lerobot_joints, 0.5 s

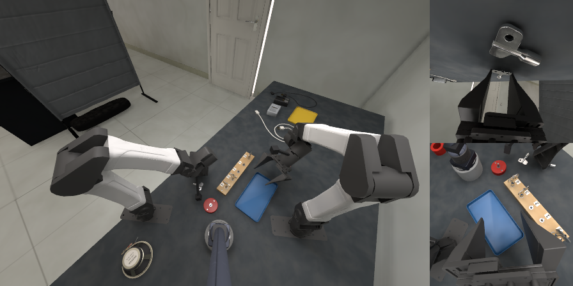R joints 4 -1 126 76 51 55, 211 -153 116, -32 61 -72, 86 51 5, 75. L joints 57 -9 144 18 124 48, 266 109 14, 67 -1 -74, 1 100 0, 37. Camera -83 7 641, 64 6 -76, 9 -100 0
{"right_j1.pos": 4.2, "right_j2.pos": -1.1, "right_j3.pos": 126.1, "right_j4.pos": 75.9, "right_j5.pos": 50.6, "right_j6.pos": 54.7, "right_grip.pos": 100, "left_j1.pos": 56.7, "left_j2.pos": -9.4, "left_j3.pos": 144.2, "left_j4.pos": 18.2, "left_j5.pos": 123.6, "left_j6.pos": 47.7, "left_grip.pos": 49}

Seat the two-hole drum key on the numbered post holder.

{"right_j1.pos": 4.2, "right_j2.pos": -1.1, "right_j3.pos": 126.1, "right_j4.pos": 75.9, "right_j5.pos": 50.6, "right_j6.pos": 54.7, "right_grip.pos": 100, "left_j1.pos": 56.7, "left_j2.pos": -12.4, "left_j3.pos": 140.4, "left_j4.pos": 24.8, "left_j5.pos": 123.6, "left_j6.pos": 47.6, "left_grip.pos": 36}
